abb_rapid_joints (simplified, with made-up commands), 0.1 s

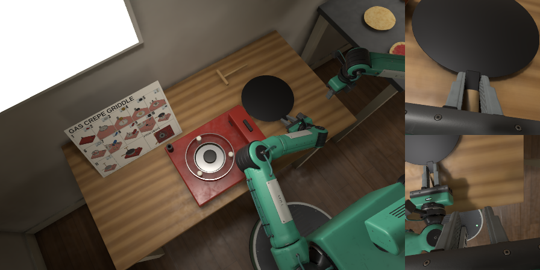R joints 127 53 -109 108 -66 94 -128, 526 -281 252, 0 0 -100, -1 -100 0, 36. L joints 99 -9 -117 94 -134 80 119, 589 -159 24, 78 0 -62, 0 -100 0, 22. Torso joints 599. Base. Camera 298 431 1280, 33 -16 -93, -53 -85 -4
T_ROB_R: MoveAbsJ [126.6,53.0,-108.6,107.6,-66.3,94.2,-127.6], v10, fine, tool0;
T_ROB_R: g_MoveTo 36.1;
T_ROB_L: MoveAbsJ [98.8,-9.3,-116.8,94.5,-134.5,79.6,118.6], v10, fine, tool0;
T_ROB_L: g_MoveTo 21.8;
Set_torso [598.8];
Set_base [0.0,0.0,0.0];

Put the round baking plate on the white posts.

T_ROB_R: MoveAbsJ [126.6,53.0,-108.5,107.7,-66.3,94.2,-127.5], v10, fine, tool0;
T_ROB_L: MoveAbsJ [99.3,-9.2,-116.6,95.0,-134.8,79.9,119.0], v30, fine, tool0;
T_ROB_L: g_MoveTo 0.0;
Set_base [-0.1,-0.1,0.0];
